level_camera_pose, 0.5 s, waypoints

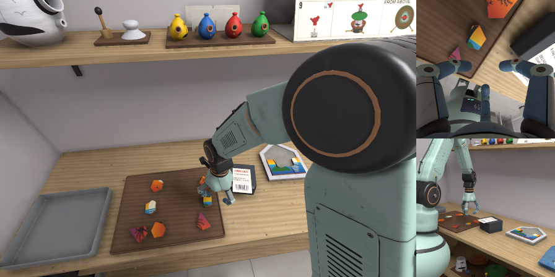R 39 611 316, 2 100 -2, 99 -2 17, 54, tips 0 -35 137, 30 17 136, -31 17 136. Base. Head -8 45. Camera 717, 0 71 71, 100 0 0
R510653329502600498599498517054t500500500i500500500m500500500 B500500500 E500500

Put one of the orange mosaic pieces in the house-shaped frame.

R465655310500600500583500556055i500500501
